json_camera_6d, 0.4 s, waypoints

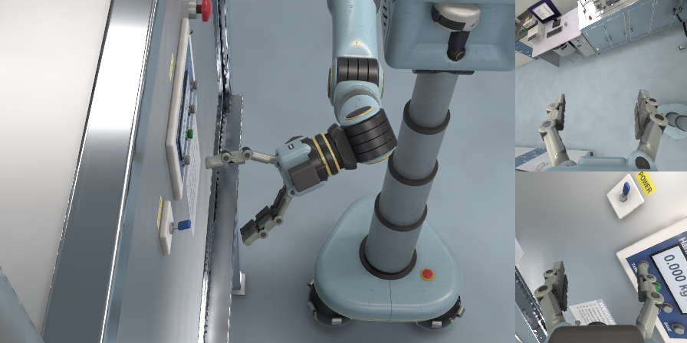R -48 44 1116, -91 42 4, -40 -84 -37, 104. L 932 -313 1334, 19 96 22, -90 9 42, 104. Camera 2590, 0 -58 -82
{"right": {"position": [-0.048, 0.044, 1.116], "rotation": [0.123, 0.352, -0.928, -0.404, -0.836, -0.371], "gripper": 0.104}, "left": {"position": [0.932, -0.313, 1.334], "rotation": [-0.384, 0.279, -0.880, -0.903, 0.085, 0.421], "gripper": 0.104}}

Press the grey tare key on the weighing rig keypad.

{"right": {"position": [-0.057, 0.044, 1.114], "rotation": [0.123, 0.352, -0.928, -0.404, -0.836, -0.371], "gripper": 0.104}, "left": {"position": [0.932, -0.313, 1.334], "rotation": [-0.384, 0.279, -0.880, -0.903, 0.086, 0.421], "gripper": 0.104}}
